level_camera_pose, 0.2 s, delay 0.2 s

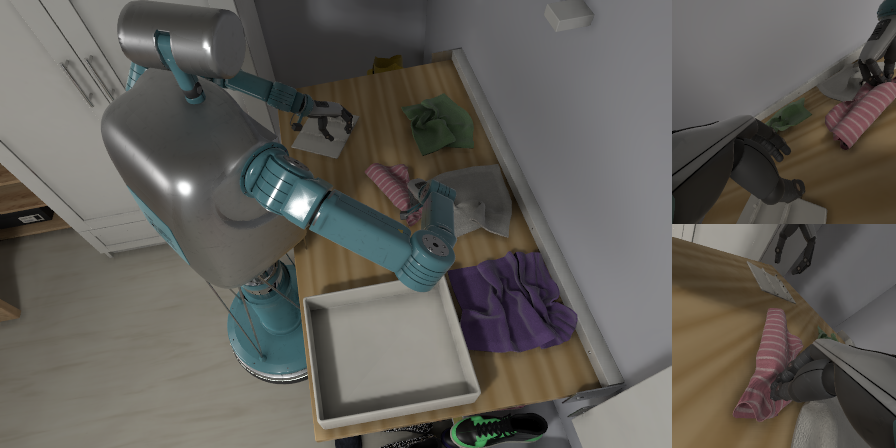R 117 1107 758, 0 100 3, -19 -3 98, 0, tips 16 42 126, 22 50 125, 7 50 127. L -98 1023 989, 21 98 -6, -91 18 -36, 40, tips 15 -19 124, 21 -74 126, 4 -74 126. Base. Camera 1915, -9 84 54, 99 11 0
R529777440500600503481497598000t500500500i500500500m500500500 L475756497521598494409518464040t500500500i500500500m500500500 B500500500

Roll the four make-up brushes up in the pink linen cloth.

R529777440500600503481497598006t499494499i499509500m497507499 Li500501500
